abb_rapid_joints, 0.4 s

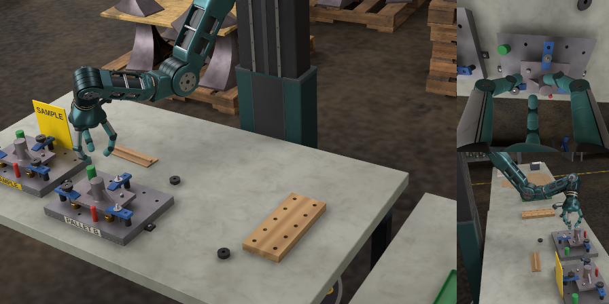R joints 19 29 84 -44 -112 -100, 477 -209 164, 0 0 -100, 44 90 0, 43, tips 0 -29 153, 26 15 152, -26 15 153. Torso joints 820. Base. Camera 1514 1020 1080, -68 -51 -52, -56 82 -8
MoveAbsJ [18.7,29.3,83.9,-43.6,-112.1,-100.0], vmax, fine, tool0;
g_MoveTo 42.7;
Set_thumb [0.0,-29.3,152.7];
Set_index [25.7,14.9,152.0];
Set_middle [-26.0,15.0,152.6];
Set_torso [819.9];
Set_base [0.0,0.0,0.0];

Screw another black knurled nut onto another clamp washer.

MoveAbsJ [14.1,10.7,106.5,-43.8,-111.9,-106.6], vmax, fine, tool0;
g_MoveTo 42.9;
Set_index [25.9,15.0,152.1];
Set_middle [-26.5,15.0,152.5];
